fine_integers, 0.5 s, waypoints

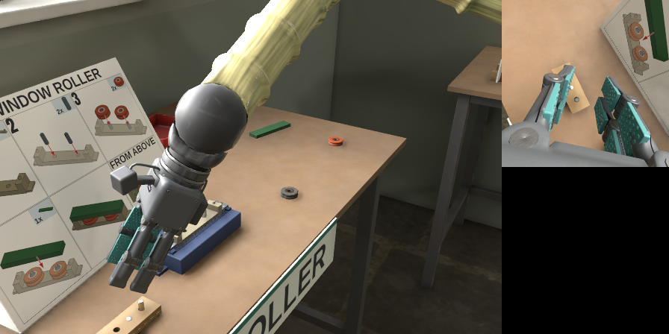R 720 381 89, 38 33 -86, 67 -75 1, 40. Camera 339 822 523, 37 -81 -45, -91 -42 1
72014,38078,8936,-26810,-10275,-7268,3953

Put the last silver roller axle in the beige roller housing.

71946,38658,7745,-26688,-10387,-7327,3953
